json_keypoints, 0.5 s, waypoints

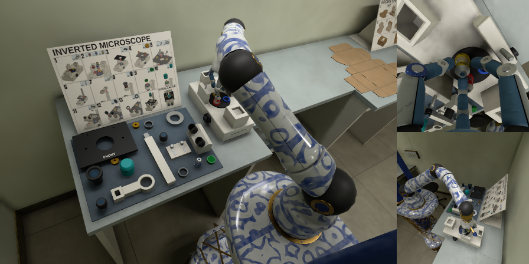R 606 -51 108, 0 0 -100, -94 -33 0, 31, tips 0 -24 146, 21 12 146, -20 12 146. Base. Camera 14 436 754, 50 -37 -78, -44 -89 14
{"arm": {"points": [605.5, -51.2, 228.3, 630.0, -42.7, 108.4, 581.7, -59.8, 108.2], "thumb": [0.0, -23.6, 146.4], "index": [20.6, 11.7, 146.4], "middle": [-20.4, 11.5, 146.5]}, "base": [0.0, 0.0, 0.000]}

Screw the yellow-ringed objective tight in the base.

{"arm": {"points": [604.8, -51.2, 231.3, 608.7, -25.2, 111.3, 601.5, -77.1, 111.3], "thumb": [0.0, -23.7, 146.8], "index": [21.0, 12.1, 146.8], "middle": [-20.6, 11.8, 146.8]}, "base": [-0.1, -0.1, 0.000]}
